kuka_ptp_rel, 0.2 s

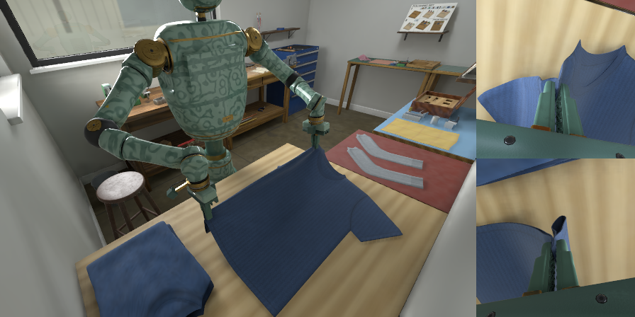R joints 37 55 -60 100 80 -87 -23, 415 -320 133, 12 0 -99, -99 1 -12, 5. L joints 26 47 -42 101 76 -100 -23, 419 305 133, 13 1 -99, 99 0 13, 4. Torso joints 484. Base. Camera 872 -544 692, -64 52 -56, 65 75 -5

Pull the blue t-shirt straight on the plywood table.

R: PTP_REL {A1 0.78, A2 2.54, A3 0.80, A4 4.40, A5 1.03, A6 -1.18, A7 2.23}
R: GRIP(6.2)
L: PTP_REL {A1 1.06, A2 2.02, A3 0.41, A4 4.19, A5 2.15, A6 -2.63, A7 3.23}
L: GRIP(0.0)
